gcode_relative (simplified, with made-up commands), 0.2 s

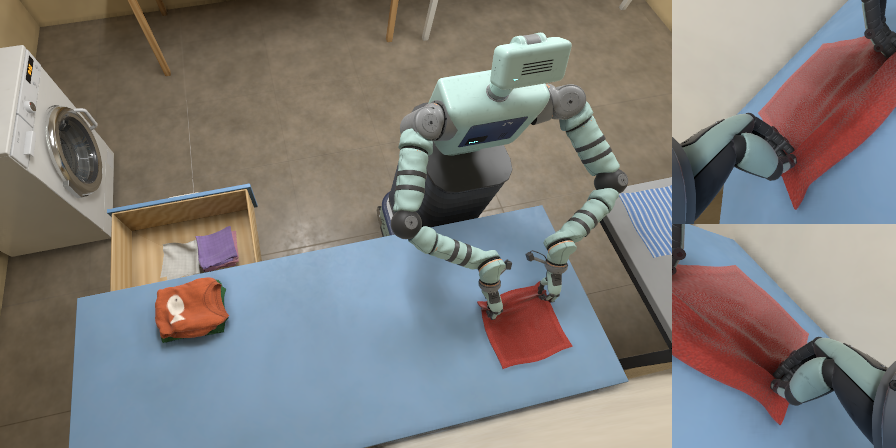R 592 -88 817, 3 7 -100, 100 0 3, 1, tips 14 35 102, 17 48 104, 4 49 104. L 580 100 817, 3 -7 -100, -100 -1 -3, 0, tips 14 -36 102, 17 -49 105, 4 -48 103. Base. Camera 794 -661 2147, -42 9 -90, 21 98 0

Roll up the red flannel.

T1 G91 G1 X-2.5 Y-0.1 Z13.8 A0.0 B-1.3 C0.0 S0.0
T2 G91 G1 X-2.5 Y0.1 Z12.6 A0.0 B-1.2 C0.0 S0.0
